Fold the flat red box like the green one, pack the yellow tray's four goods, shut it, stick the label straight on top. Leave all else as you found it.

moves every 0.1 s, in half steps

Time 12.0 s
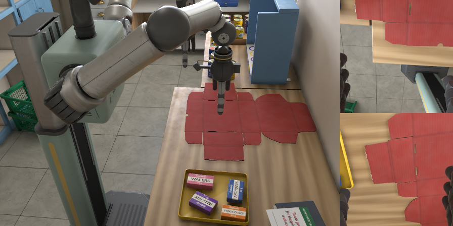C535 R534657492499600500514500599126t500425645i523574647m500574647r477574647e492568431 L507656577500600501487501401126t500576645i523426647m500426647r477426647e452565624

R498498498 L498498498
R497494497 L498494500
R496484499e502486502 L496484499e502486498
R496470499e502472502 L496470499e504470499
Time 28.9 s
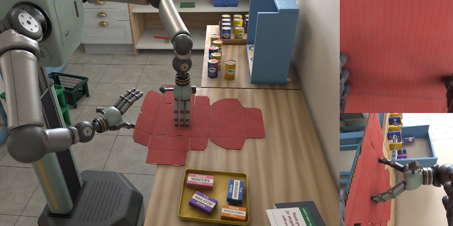C535 R455682518573510567508400506126t500421643i523574647m500574647r477574647e400631410 L502704540500600500512500599126t500577644i523425646m500426647r477426647e481599601

R537448498498498502500e515462481
R550456497498498502500t500506503e521464486 Lt500497502
R558470496495500503500t500508504e523470491
R562486497495500503500t500509504e525478497 Lt500496502i500501501
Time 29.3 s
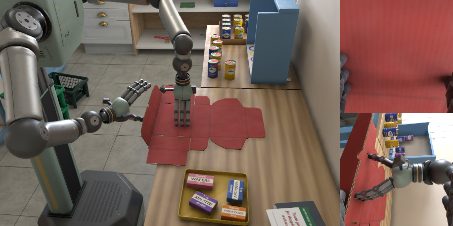C535 R462674518573512568510401508126t500419643i523574647m500574647r477574647e404624407 L502704540500600500512500599126t500577644i523425646m500426646r477426647e481599601

R566498498493500505500t500510505 Lt500496502
R566508500490500508500t500510504 Li500501501
R561516503490500510500t500510504
R551522503490502508500
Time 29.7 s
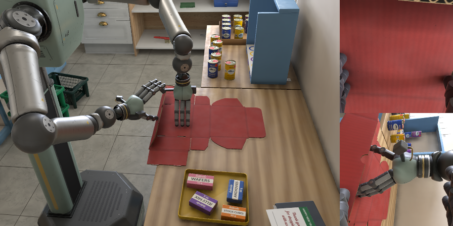C535 R476675517571522567517402514126t500425646i523574647m500574647r477574647e409620407 L502704540500600500511500599126t500576645i523425647m500426646r477426646e481599601

R533518501493502505500 Lt500496502i500502501
R512508501t500504501 Li500502501
R485492501501500496500t500502500 Li500502500m500501501
R459480501504500493500t500500499 Lr500501501
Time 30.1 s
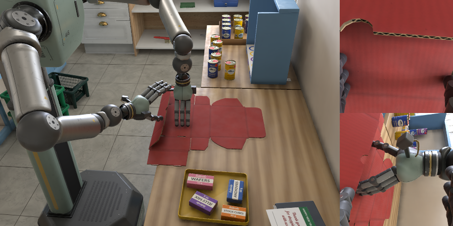C535 R479676518571525566518403516125t500431647i523574647m500574647r477574647e411620407 L502704540500600500511500599126t500576645i523425647m500426646r477426646e481599601

R439478499506500491500t500497499e472502490 Li500502500
R433484496506500491500t500496499
R446476484506500493500t500495499
R463462471t500496499 Lt500495501i500503501
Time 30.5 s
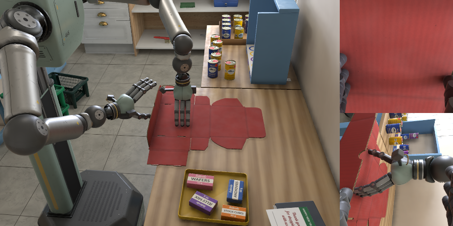C535 R466671516572518567513402512126t500427646i523574647m500574647r477574647e403619405 L502704539500600500511500599126t500576645i523426646m500426647r477426647e481599601

R478460471t500497499
R487466477
R494480489 Lm500502500r500502500
Lt500495502
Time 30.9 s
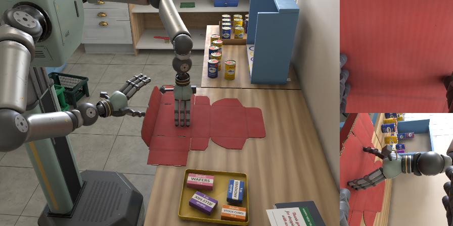C535 R463664510572517567513402512126t500425645i523574647m500574647r477574647e396612400 L502704540501600500511500599126t500576644i523426646m500425647r477425647e481599601

R500498500
Lt500494503
R502500502
R522498482500496500500 L497500505i500503502
